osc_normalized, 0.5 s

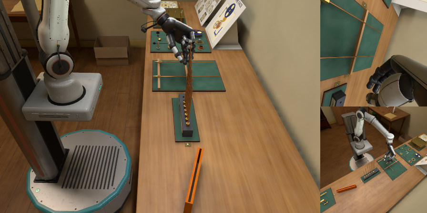R 601 116 155, 24 -83 -51, 81 46 -36, 9, tips 21 51 177, 34 81 178, 9 81 178, -14 57 94, -30 55 84. Base. Camera 497 -870 743, 0 74 -67, 100 1 1

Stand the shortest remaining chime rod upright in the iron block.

[-0.049, 0.465, -0.105, 0.330, 0.297, 0.343, 0.87, 0.000, 0.000, 0.000, 0.000, 0.000, 0.000, 0.000, 0.000, 0.000, 0.000, 0.000, 0.000, 0.000, 0.000, 0.000, 0.000, 0.000, 0.000]
